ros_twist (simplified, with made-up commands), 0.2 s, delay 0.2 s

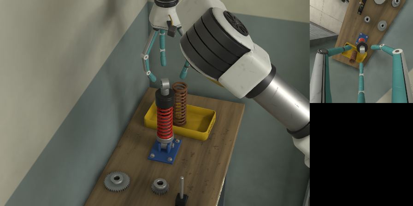R 591 -385 288, 0 0 -100, 99 14 0, 72, tips 0 -43 199, 37 21 199, -37 21 199. Base. Camera 59 599 1068, 39 -68 -62, -87 -49 -1

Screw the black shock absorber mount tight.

twist: {linear: {x: -0.161, y: -0.033, z: 0.041}, angular: {x: 0.00, y: 0.00, z: 0.00}}
gripper: {position: 0.072}
thumb: {thumb_x: 0.000, thumb_y: 0.000, thumb_z: 0.000}
index: {index_x: 0.000, index_y: 0.000, index_z: 0.000}
middle: {middle_x: 0.000, middle_y: 0.000, middle_z: 0.000}
cmd_vel: {linear: {x: 0.000, y: 0.000}, angular: {z: 0.00}}
